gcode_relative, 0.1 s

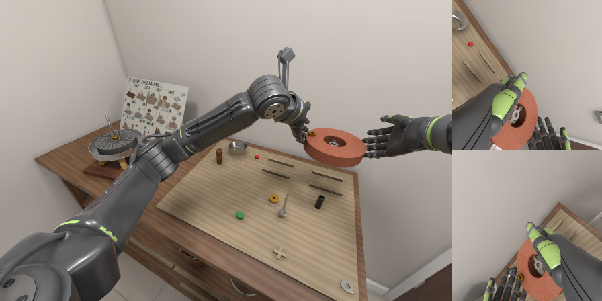R 605 -50 318, 30 94 -16, 70 -34 -63, 30, tips 56 104 74, 27 144 96, 4 154 102, -18 145 97, -40 123 85. L 603 -3 317, 39 -91 -16, -67 -40 63, 30, tips 55 -104 74, 27 -144 97, 5 -153 102, -18 -145 98, -40 -123 85. Base. Head 28 36. Camera 104 40 527, 72 38 -58, 47 -89 0

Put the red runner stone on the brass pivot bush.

T1 G91 G1 X-12.6 Y2.9 Z9.5 A-0.2 B0.1 C-0.4 S29.6
T1 M100 (little) 0.0 -1.0 0.0
T2 G91 G1 X-12.2 Y3.4 Z9.8 A-0.1 B0.1 C-0.4 S29.5
